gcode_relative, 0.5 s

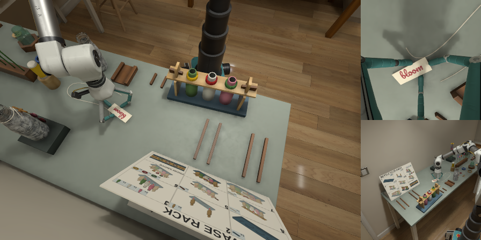R 481 -495 -17, 3 -3 -100, -98 18 -4, 44, tips 0 -29 172, 24 14 171, -24 14 170. Base. Camera 846 -239 656, -41 1 -91, 7 100 -2

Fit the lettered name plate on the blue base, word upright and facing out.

G91 G1 X-43.6 Y42.9 Z21.2 A0.5 B0.6 C4.8 S27.4
M100 (middle) 0.7 -0.1 -1.4
